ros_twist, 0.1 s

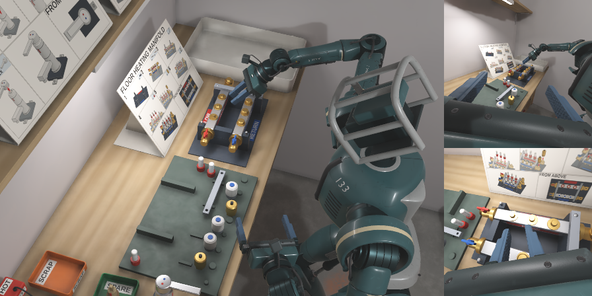R 403 -466 953, 68 14 -72, 21 -98 1, 28. L 321 160 1113, 23 -97 -7, -97 -22 -12, 110. Base. Camera 431 953 2241, 0 -68 -74, -100 -5 4

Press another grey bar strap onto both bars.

right_twist: {linear: {x: 0.038, y: 0.243, z: -0.032}, angular: {x: -0.02, y: 0.00, z: 0.80}}
right_gripper: {position: 0.028}
left_twist: {linear: {x: 0.000, y: 0.000, z: 0.000}, angular: {x: 0.00, y: 0.00, z: 0.00}}
left_gripper: {position: 0.110}
cmd_vel: {linear: {x: 0.000, y: 0.000}, angular: {z: 0.00}}
